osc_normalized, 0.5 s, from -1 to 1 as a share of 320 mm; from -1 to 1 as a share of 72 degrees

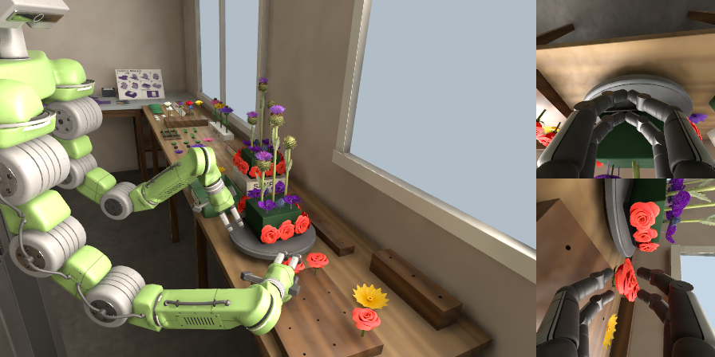R 634 -188 944, 56 77 -29, 17 24 96, 31, tips 19 -24 146, 18 23 147, -18 25 147, -18 -25 147. L 527 51 946, 41 2 -91, -5 100 0, 0, tips 18 9 145, 18 -4 146, -18 -7 145, -18 7 145. Base. Camera 355 -890 1530, 26 88 -40, 96 -26 4

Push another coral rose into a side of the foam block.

[0.040, 0.056, -0.022, 0.000, 0.000, 0.000, 0.76, 0.000, 0.024, 0.000, 0.000, -0.008, -0.002, 0.000, -0.022, 0.000, 0.000, 0.022, 0.000, 0.000, 0.000, 0.000, 0.000, 0.000, 0.000, 1.00, 0.000, 0.002, 0.003, 0.000, 0.000, 0.000, 0.000, 0.000, 0.000, 0.000, 0.000, 0.000, 0.000, 0.000, 0.000]
